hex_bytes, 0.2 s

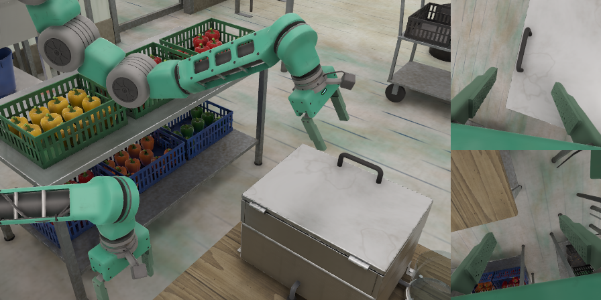R -198 786 598, 0 100 0, -63 0 -77, 104. L 241 567 852, 46 89 0, -61 31 -73, 89. Base. Camera 1759, 0 59 81, 100 0 0

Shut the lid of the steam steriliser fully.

8008008008008008000007F080A7E2800800800000800800800
